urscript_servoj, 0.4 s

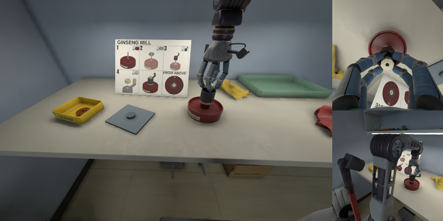R joints -5 2 100 0 77 -120, 749 37 138, 0 0 -100, -58 82 0, 22, tips 18 -19 146, 18 19 147, -18 19 146, -18 -20 147. Torso joints 181. Camera 336 193 317, 80 3 -60, 4 -100 0
servoj([-0.0870, 0.0401, 1.7537, -0.0038, 1.3511, -2.0969])
rq_move(210)
set_thumb([0.018, -0.019, 0.146])
set_index([0.018, 0.019, 0.147])
set_middle([-0.018, 0.019, 0.146])
set_ring([-0.018, -0.020, 0.147])
set_torso([0.181])

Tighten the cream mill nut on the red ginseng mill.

servoj([-0.0843, 0.0421, 1.7513, 0.0009, 1.3557, -2.8747])
rq_move(232)
set_thumb([0.018, -0.013, 0.146])
set_index([0.018, 0.013, 0.147])
set_middle([-0.018, 0.014, 0.146])
set_ring([-0.018, -0.013, 0.147])
